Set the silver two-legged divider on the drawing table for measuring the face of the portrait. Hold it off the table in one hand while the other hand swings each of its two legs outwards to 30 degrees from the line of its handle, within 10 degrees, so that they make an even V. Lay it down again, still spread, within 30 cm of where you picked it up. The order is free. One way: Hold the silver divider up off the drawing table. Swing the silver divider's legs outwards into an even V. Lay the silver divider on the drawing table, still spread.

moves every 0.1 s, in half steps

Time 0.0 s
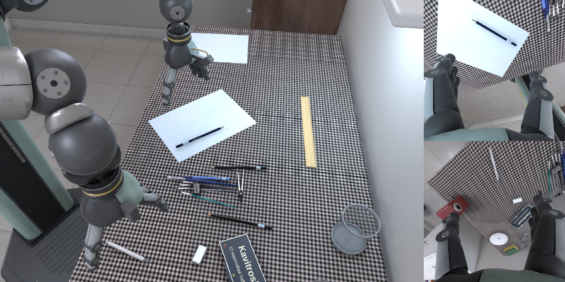C549 R461630313500600500561500580126t500425645i523574647m500574647r477574647e390539298 L482643427501600500439500421126t500576645i523426647m500426647r477426647e453537487

R497498500 L497498500
Li500498499r500498499
Li500490495r500490495
Li500486493r500486493
Li500481489r500481489
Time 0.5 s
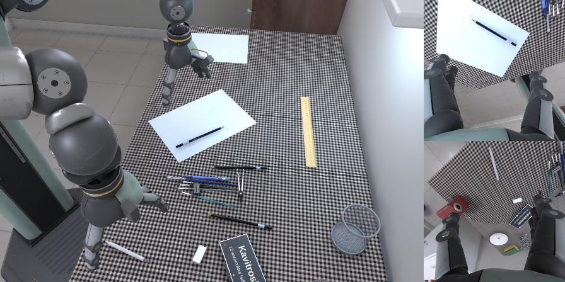C549 R461630313500600500561500580126t500425645i523574647m500574647r477574647e390539298 L482643427501600500439500421126t500576645i523418643m500426647r477418643e453537487

Li500485491r500485491
Li500488492r500488492
Li500491493r500491493
hold
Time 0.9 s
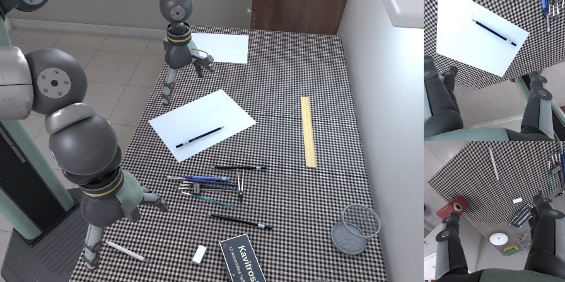C549 R461630313500600500561500580126t500425645i523574647m500574647r477574647e390539298 L482643427501600500439500421126t500576645i523401632m500426647r477401632e453537487

hold
R496498501503502497500 L497498500496488498500t500496500m500504500
R497498506507502496500 L500500497489470497500t500493500m500508500
R498500510512504495500 L503502497485458495500t500490500m500510500
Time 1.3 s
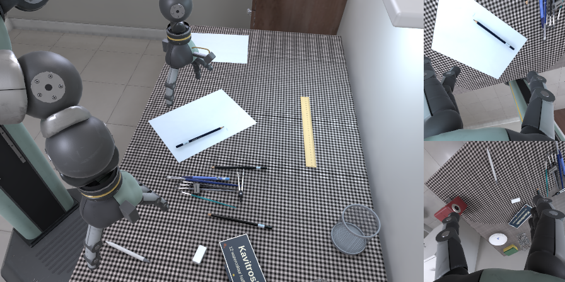C549 R461630314502600503561496579126t500425645i523574647m500574647r477574647e389539297 L482643427502600495451496413120t500570645i523398629m500432647r477398629e452540491

R499500514514506495500 L503504497482452495500t500489500m500510500
R498500515519508494500 L503504494479448498500t500491500m500510500
R498502518522508491500 L505506490479444500500t500492500m500510500
R499502517524510491500 L505506487479442503500t500494500m500511500
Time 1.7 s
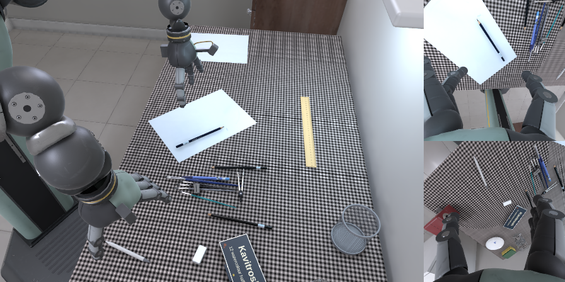C549 R462630318508598517565482574126t500425645i523574647m500574647r477574647e386543289 L484645425508598481489482402097t500560646i523398629m500445647r477398629e446546499

R501502518526510493500 L508506485478442506500t500494499m500511500
R502502523527510491500 L511506485477440507500t500494499m500511497
R500502524527510491500 L511508482478438509500t500493499m500511492
R500502521527510491500 L511508479480436513500t500492500m500511489
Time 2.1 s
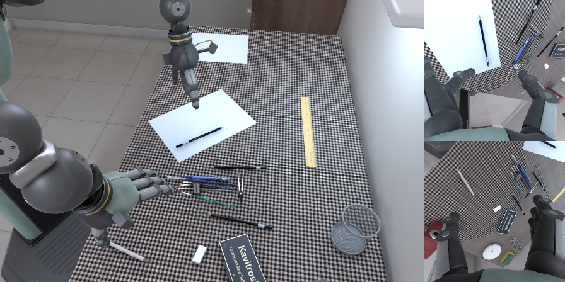C549 R463631322514593533569467564126t500425645i523574647m500574647r477574647e380550280 L486647422512595471529469410078t500554645i523398629m500458644r477398629e443547501

R500502521526508493500 L512508475481436518500t500491498m500510487
R500502521526508493500 L515508472481434520500t500491495m500510491
R502502523527508494500 L517510471482432522500t500491492m500510495
R500502521527508494500 L518510470486432523500t500491489m500510498
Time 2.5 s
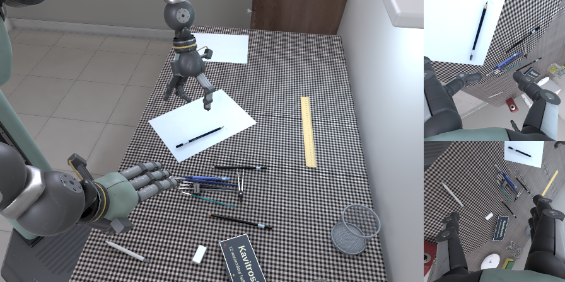C549 R464631328522583551570450550126t500425645i523574647m500574647r477574647e375559273 L491649415515592464577466445051t500541639i523398629m500473631r477398629e445554502

R500502521527508494500 L520510465488430525500t500490488m500505500
R500502521527508494500e480542478 L520510463489430526500t500490491m500505500
R500502521529508496500 L522512461492430529500t500492495m500505500
R500504521529508496500 L522512461494428529500t500493499m500504500
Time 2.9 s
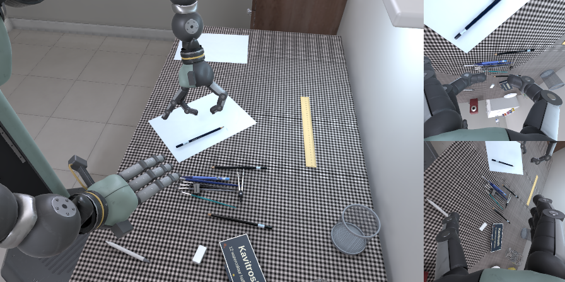C549 R465632333529570565571439535126t500425645i523574647m500574647r477574647e371568269 L496652406514592464598483494032t500529628i523398629m500480631r477398629e452571499

R500504521529508496500 L523514460497426530500t500494501
R500504521529506496500 L523512457502426528500t500493501e548594429
R500502521529506496500 L522514456502426528500e552552423
R499504523529506496500 L523512454503424527500t500496500e550526424
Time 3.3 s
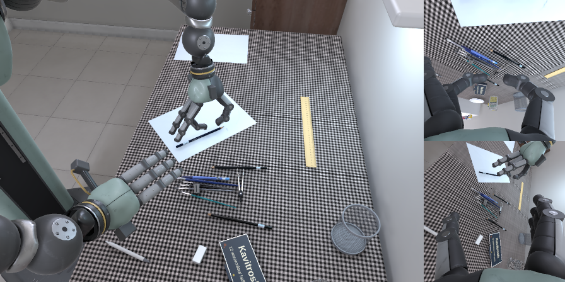C549 R466633338534554577570431518126t500425645i523574647m500574647r477574647e367580267 L501656397511595471588504548024t500523629i523398629m500481631r477398629e461590486

R499502523530506497500 L522516456505424526500t500500499m500503499e550508422
R500502524530504497500 L522514456507424523500t500498498i500504503m500507497r500504503e550488422
R502504523529504496500 L523514457509424522500t500498500i500499500m500499500r500499500e546476423
R502504523529504496500 L523516457508424520500m500497501e542476418
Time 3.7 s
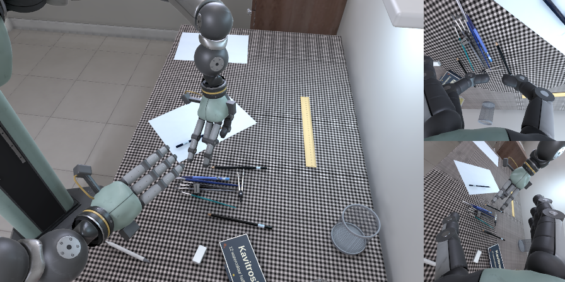C549 R467633343538536585569427500126t500425645i523574647m500574647r477574647e364592267 L506659388508598482547513587020t500521628i523399630m500484629r477399630e471589470

R500504524530504497500 L520518457509424519500e536476418
R500504524528502498500 L517516460509426516500e531480418
R500504524528502498500 L519516461509424513500e526480416
R502502526530502497500 L517518463509426510500e521480419
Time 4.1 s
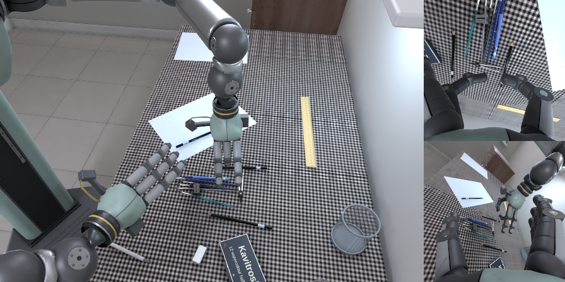C549 R468634349540517590568428483126t500425645i523574647m500574647r477574647e362603270 L511664379503600492492508599022t500520629i523398629m500481630r477398629e478584453

R502504526530502497500 L516518464509428510500e515480421
R502504523528502498500 L513518467508430509500e510478425
R500502524528502498500 L513518469507432505500e507476431
R500504524530500497500 L513518472506434503500e506476432
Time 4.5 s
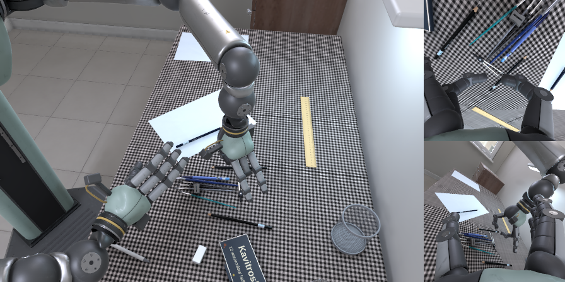C549 R469634354541496591566433468126t500425645i523574647m500574647r477574647e362614276 L514668372500600499443501582022t500520629i523398629m500481630r477398629e480579437

R502504526530500497500 L510518475504438502500e501480442
R502504526528500498500 L509518478503440500500e501486448
R500502524526498498500 L508518479501442501500e498486450
R502500520523498498500 L507516480500444500500e498496459
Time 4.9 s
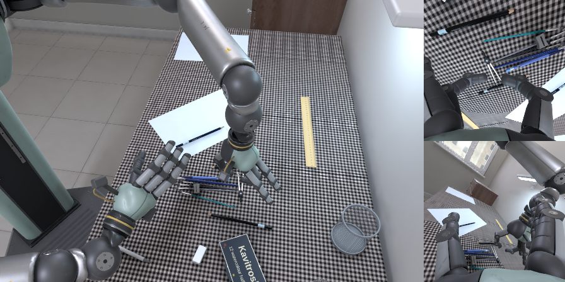C549 R470635358540479589566439456126t500425645i523574647m500574647r477574647e363624284 L517672368499600500416499554022t500520629i523398629m500481630r477398629e480575427

R501500516520498498500 L506514483499446499500e499510469
R498504515516500499500 L503516489500450500500e497518473
R499500511513500499500 L503514489500454500500e497518473
R498500507 L500512492501466499500e495522480
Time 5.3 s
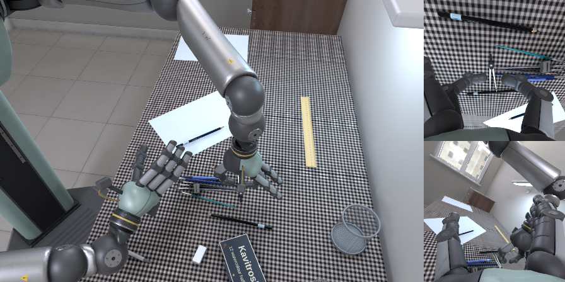C549 R471636362539467586566444449126t500425645i523574647m500574647r477574647e364629291 L519676365499600500401499515022t500520629i523398629m500481630r477398629e479577422

Le498512486
hold
hold
hold
hold
